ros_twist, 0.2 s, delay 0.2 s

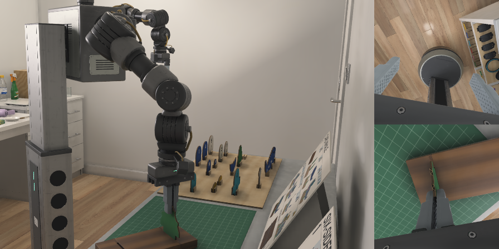R -51 -765 97, 0 0 -100, -100 5 0, 3. L 500 168 333, 0 0 -100, 0 -100 0, 110. Base. Camera -604 -1583 515, 58 79 -20, 81 -59 3

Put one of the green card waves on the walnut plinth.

right_twist: {linear: {x: 0.001, y: 0.003, z: -0.027}, angular: {x: 0.00, y: 0.00, z: 0.00}}
right_gripper: {position: 0.000}
left_twist: {linear: {x: 0.000, y: 0.000, z: 0.000}, angular: {x: 0.00, y: 0.00, z: 0.00}}
left_gripper: {position: 0.110}
cmd_vel: {linear: {x: 0.000, y: 0.000}, angular: {z: 0.00}}
